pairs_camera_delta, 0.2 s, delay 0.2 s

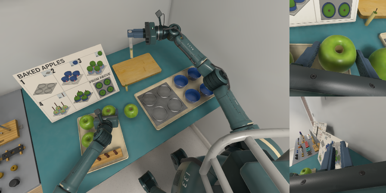R -70 -300 674, -100 4 -4, -5 -85 52, 12. L -198 85 782, -10 -42 90, 99 -9 7, 77. Base. Camera 774, 2 -51 -86

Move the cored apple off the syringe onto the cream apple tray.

R: position x=+0 y=+0 z=+0 grip=-12 | L: grip=+13 | base forward=+0 left=+0 turn_left=+0.0
